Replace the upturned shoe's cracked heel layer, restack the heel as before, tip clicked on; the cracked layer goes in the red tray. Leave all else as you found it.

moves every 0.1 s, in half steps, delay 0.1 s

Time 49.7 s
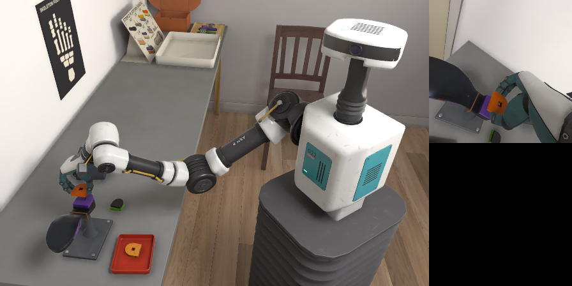C537 R404693447500600500402500520041t515518624i524574625m506574625r490543556l478541551e493687459

R504512499508502498500
R502518500506502499500
R502516500
R502516502
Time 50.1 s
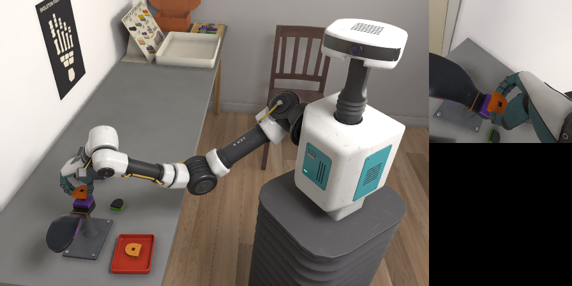C537 R404695447501600503402500521041t515518624i524574625m506574625r490543556l478541551e494688458

R504516499
R504518499
R504518499
R504512499t500513498i499493499m500494498
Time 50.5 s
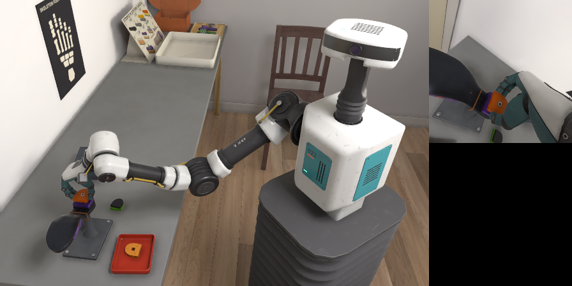C537 R404699447501600503402500521041t515518624i524574625m506574625r490543556l478541551e495690459

hold
hold
hold
R502496500500502500500t500506499i499497499m500497499
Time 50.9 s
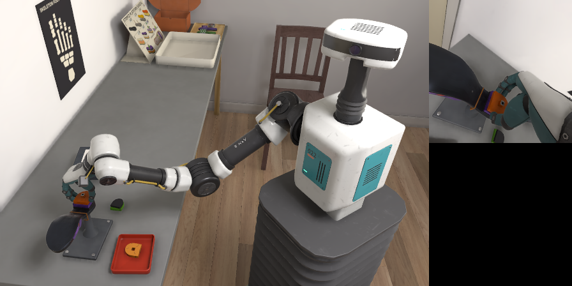C537 R404701447501600503402500521041t515518624i524574625m506574625r490543556l478541551e496691459

Rt501500500i500499500m500499500
Rt500498500i500502500m500502500
R504492499t500496500i500504500m500504500
R504472499t500493500i500508500m500507500r500499502l500499501
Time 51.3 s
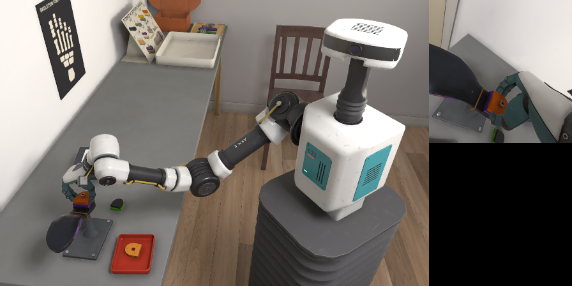C537 R404701447501600503402500522044t515516624i524575625m506576625r490543556l478541551e495691459

R504450501t500495500m500506500r500500504l501497503
R511430514500498500500i500504500r500499503l501498505
R521428534r500498506
R538446564
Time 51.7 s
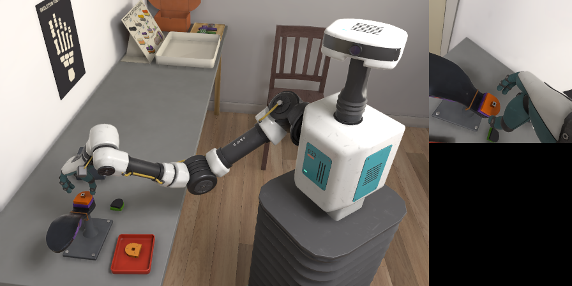C537 R405692449501600503402500521056t515511624i524582625m506582625r490542560l479539555e493688459

R551474587498500500500r500500503l500501503
R557506598t500501500r500500502
R556530591r500500502l500500502
R545564566
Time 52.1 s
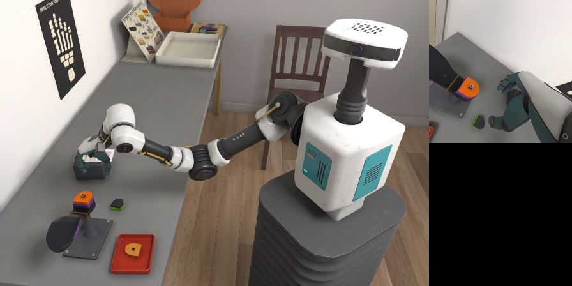C537 R414689466500600502402500521056t515511624i524582625m506582625r490541564l478540558e495691477

R529590543498498500500r500500501l500500501
R515606521l501500501
R508610509
R505612503498500500500
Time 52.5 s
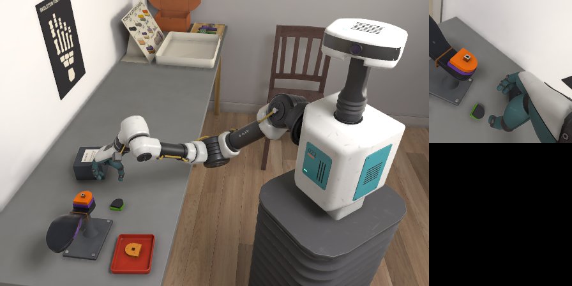C537 R419707475500600501402500520056t515512624i524582625m506582625r490541566l479539559e506697498

R504608501
R504586501
R504560501
R502530502
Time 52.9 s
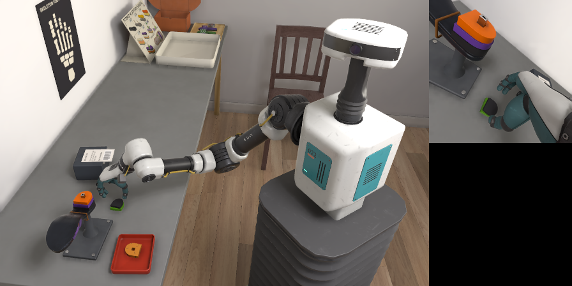C537 R419727475500600500402500520056t515512624i524582625m506582625r490541566l479539559e514703499

hold
hold
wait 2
R502514500
R502532500
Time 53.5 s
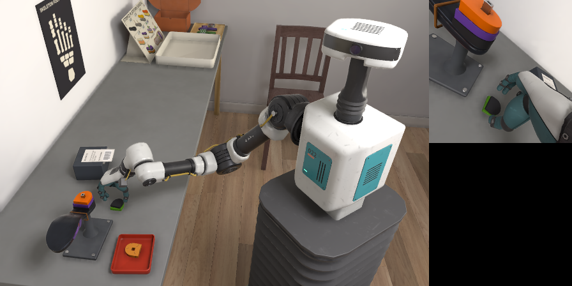C537 R419730475500600500402500520056t515512624i524582625m506582625r490541566l479539559e516704498

R504544499
R502538500
R502524500
R502508498498498500500
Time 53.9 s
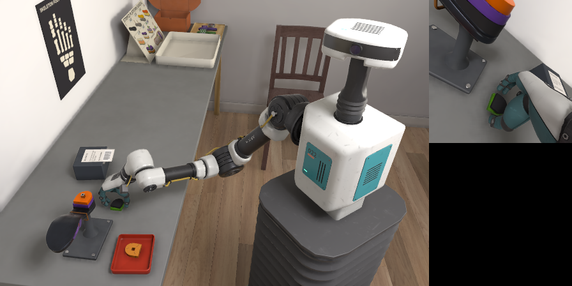C537 R419738475500600501402500520056t515512624i524582625m506582625r490541566l479539559e518706497

hold
R502496500500500500500
hold
hold
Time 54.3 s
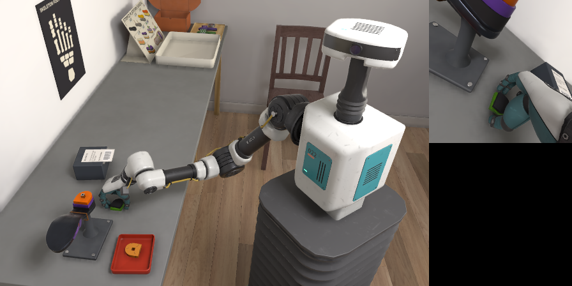C537 R419740475500600500402500519056t515512624i524582625m506582625r490541566l479539559e518706497

Rt500505500i500495500m500495500
hold
Rt500505500i500495500m500495500
Rt500504500i500495500m500495500
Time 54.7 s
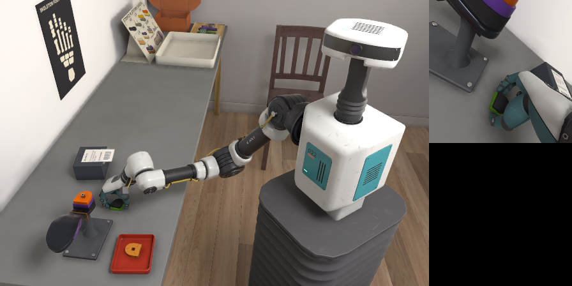C537 R419740475500600500402500520049t515515624i524579625m506579625r490541566l479539559e518706497

Rt500504500i500495500m500495500
Ri500495500m500495500
Rt500504500i500495500m500495500
Rt500499500i500495500m500495500
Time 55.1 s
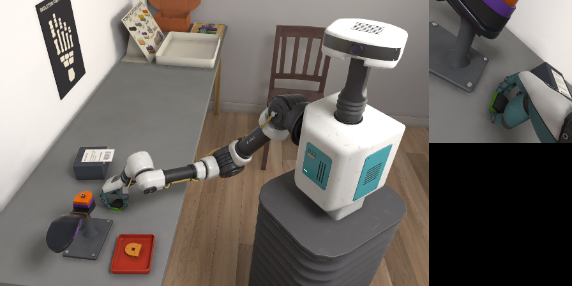C537 R419740475500600500402500520039t515519624i524573625m506573625r490541566l479539559e518706497

Rt501506499i499497499m500498499
Rt502522495i499491498m500492497r500500498l500500498
Rt503536489i498486496m500486495r500500497
Rt504538487i498482495m499484494l500500497
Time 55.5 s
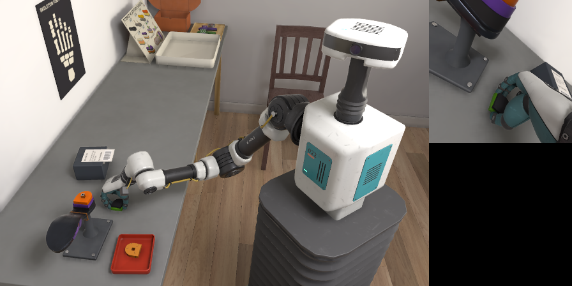C537 R419740475500600500402500520036t515520624i524571625m506571625r490541565l479539559e518706497

R504492499t504537487i498480494m499481493r500500497
R504486499r500500497l501501498
R502474500l501501498
R500460500t504538486r500500497l500501498
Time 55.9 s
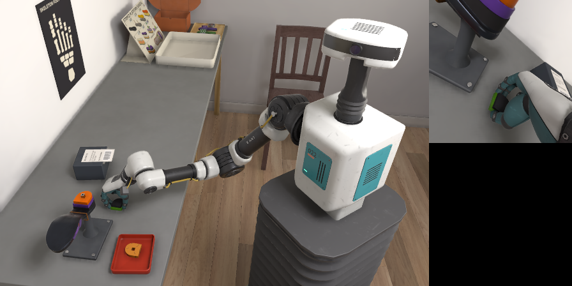C537 R419739475500600500402500520034t515521624i524570625m506570625r490541561l479540556e518706497

R499440496
R499420494r499501497l500500498
R498402488
R495392485l500501498
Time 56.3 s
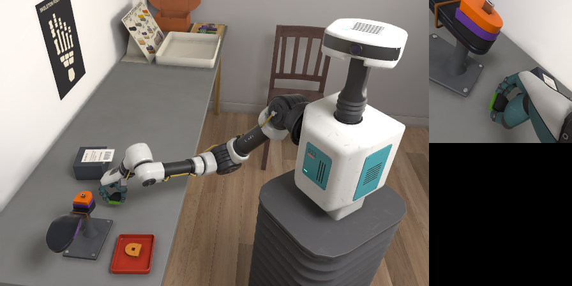C537 R419729475500600500402500520034t515521624i524570625m506570625r490541558l479541553e515704498

R492390481
R492392479r500501499
R489392476
R488396470
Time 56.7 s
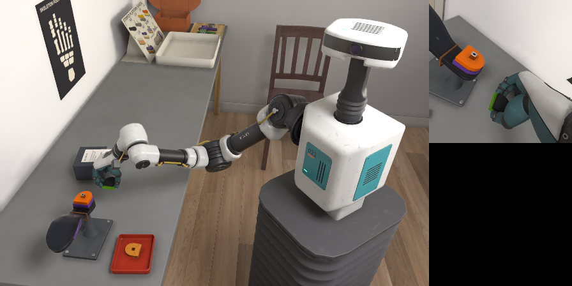C537 R417708472500600500402500520034t515521624i524570625m506570625r490542557l478542552e506698494

R478410455
R468434435500498500500
R459466421
R458494417
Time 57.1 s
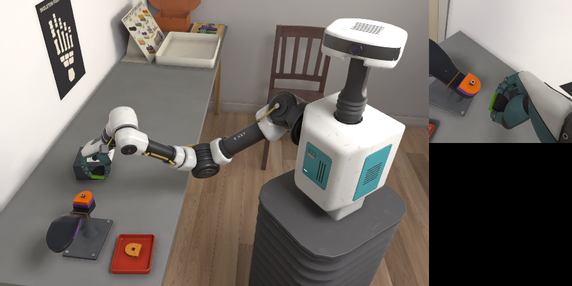C537 R412691463500600500402500519034t515521624i524570625m506570625r490542557l478542552e496692478

R465512430
R475516448
R486512470
hold
